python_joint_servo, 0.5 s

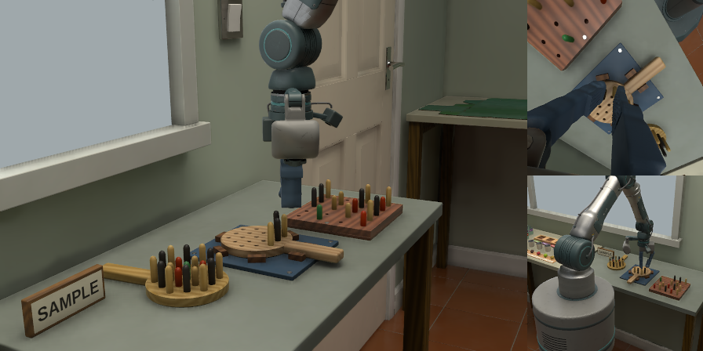R joints 11 47 101 1 31 -35, 579 -101 906, 0 1 -100, -40 92 1, 16. Torso joints 282. Base. Camera 235 839 1200, 37 -90 -25, -93 -38 -2
arm.servo_j([0.186, 0.822, 1.770, 0.017, 0.544, -0.611])
arm.gripper.move(0.016)
torso.move(0.282)
base.move(0.000, 0.000, 0.000)

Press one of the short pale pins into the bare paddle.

arm.servo_j([0.401, 0.827, 1.789, -0.002, 0.522, -0.734])
